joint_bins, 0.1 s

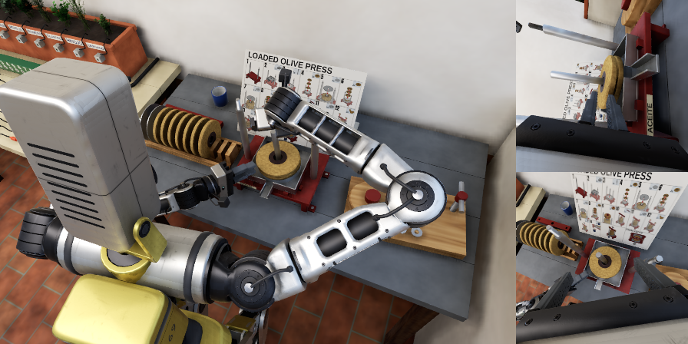R joints 123 57 -102 121 -91 70 46, 460 -171 343, 54 20 -82, 35 -94 0, 110. L joints 26 25 -64 110 -21 -27 144, 451 -76 140, 70 -70 -12, -8 9 -99, 18. Torso joints 390. Base. Camera -142 -334 999, 55 22 -81, 25 -96 -9

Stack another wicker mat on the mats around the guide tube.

128 128 128 128 128 128 128 255 142 137 118 135 140 120 122 41 128 128 128 128
